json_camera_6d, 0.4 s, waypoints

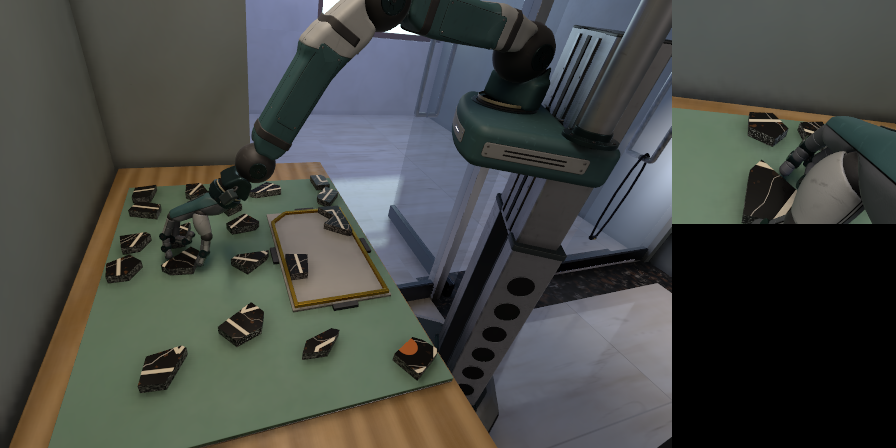R -304 64 703, -18 97 15, -98 -19 10, 33, tips 16 13 124, 15 79 125, 6 43 75. Base. Camera 515, 11 -82 -56
{"arm": {"position": [-0.304, 0.064, 0.703], "rotation": [-0.129, 0.133, -0.983, -0.976, -0.194, 0.101], "gripper": 0.033, "thumb": [0.016, 0.013, 0.124], "index": [0.015, 0.079, 0.125], "middle": [0.006, 0.043, 0.075]}, "base": [0.000, 0.000, 0.000]}

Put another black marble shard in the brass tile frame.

{"arm": {"position": [-0.304, 0.065, 0.705], "rotation": [-0.128, 0.132, -0.983, -0.976, -0.195, 0.100], "gripper": 0.025, "thumb": [0.015, 0.018, 0.124], "index": [0.015, 0.072, 0.125], "middle": [0.006, 0.044, 0.074]}, "base": [0.000, 0.000, 0.000]}
